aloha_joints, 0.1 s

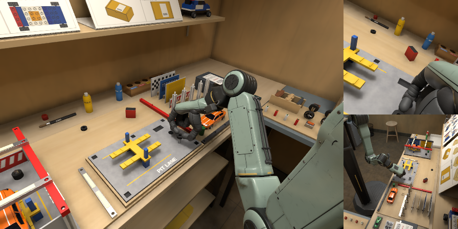R joints 83 -2 131 31 -102 -20, 251 -351 854, 14 16 -98, 70 -71 -1, 6, tips 23 38 129, 24 71 131, 8 53 79, -14 51 70. Torso joints 585. Base. Camera 326 148 1292, -6 -82 -57, -100 2 8
[1.449, -0.031, 2.278, 0.534, -1.781, -0.347, 0.05, 0.023, 0.038, 0.129, 0.024, 0.071, 0.131, 0.008, 0.053, 0.079, -0.014, 0.051, 0.070, 0.585, 0.000, 0.000, 0.000]

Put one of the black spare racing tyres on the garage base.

[1.449, -0.037, 2.268, 0.533, -1.768, -0.356, 0.00, 0.023, 0.042, 0.127, 0.024, 0.068, 0.129, 0.008, 0.053, 0.079, -0.014, 0.051, 0.071, 0.585, 0.000, 0.000, 0.000]
